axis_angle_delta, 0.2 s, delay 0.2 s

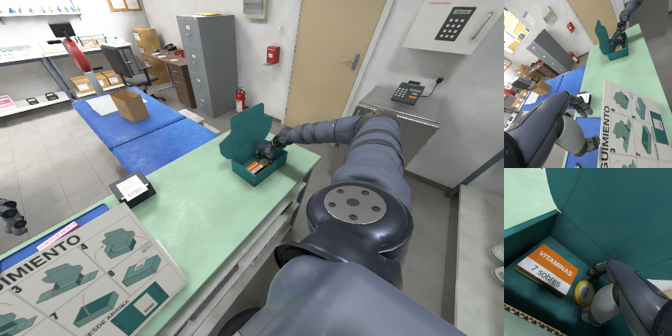R 475 -605 18, -1 -4 -100, 100 -8 0, 51, tips 16 13 124, 24 79 125, 6 79 126, -10 42 56, -22 42 51. L 482 114 331, 0 0 -100, -50 86 0, 42, tips 15 -18 124, 24 -75 125, 7 -75 125, -10 -41 66, -21 -39 60. Base. Head -50 44. Camera 103 -63 603, 46 -55 -70, -77 -64 0

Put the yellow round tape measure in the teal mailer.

right position: 0.0 0.0 0.0; gripper: 6.7; thumb: 0.0 -0.7 0.0; index: 0.0 0.9 0.0; middle: 0.0 0.8 0.0; ring: 0.0 -0.1 0.7; little: 0.0 -0.3 0.6
left gripper: 4.2; thumb: 0.0 0.0 0.1; index: 0.0 0.0 0.0; middle: 0.0 0.0 0.1; little: -0.1 0.0 -0.1
base: 0.0 0.0 0.0
head: 0.1 0.0
